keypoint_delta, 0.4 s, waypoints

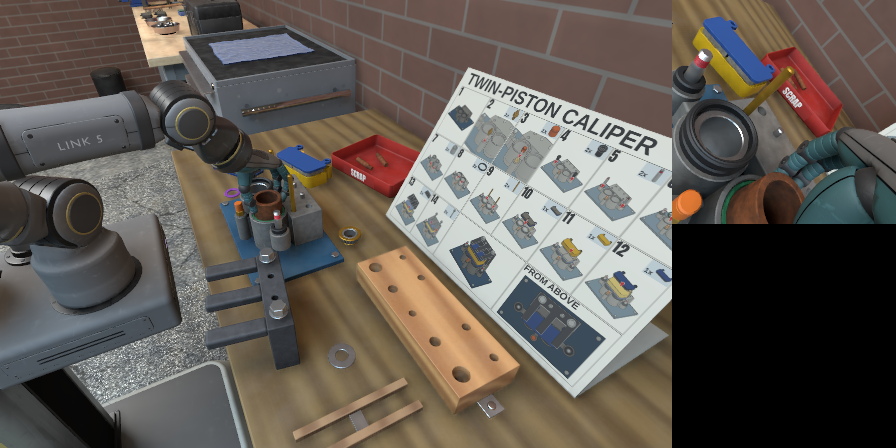R -128 360 527, -1 100 0, 70 1 71, 40, tips 13 14 105, 20 66 105, 5 67 105. Base. Camera 457, -2 62 79, 100 3 0

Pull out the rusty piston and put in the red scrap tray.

R513483515487491486466503464t505542482i497475493m500480493 B500500500
